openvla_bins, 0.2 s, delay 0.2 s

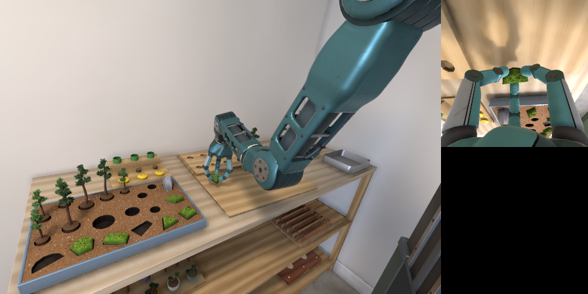R -16 112 830, -16 92 35, -3 35 -94, 26, tips 0 -21 151, 19 11 151, -19 11 151. Base. Camera 477, 10 -92 -37

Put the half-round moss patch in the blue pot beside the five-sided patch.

114 127 115 114 158 158 20 128 128 128 128 128 128 128 128 128 128 128 128
